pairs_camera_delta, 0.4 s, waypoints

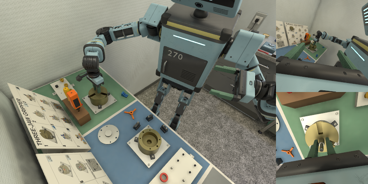R -257 -14 901, -5 68 73, -73 -53 44, 25. L 299 -48 548, -92 -27 28, 38 -81 45, 110. Base. Camera 771, 5 -68 -73

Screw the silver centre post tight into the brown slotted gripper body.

R: position x=+0 y=+0 z=+0 rotation rx=+0.5 ry=-7.5 rz=-8.1 | L: position x=+0 y=-1 z=+0 rotation rx=+0.0 ry=-0.1 rz=-0.2 | base forward=+0 left=+0 turn_left=+0.0
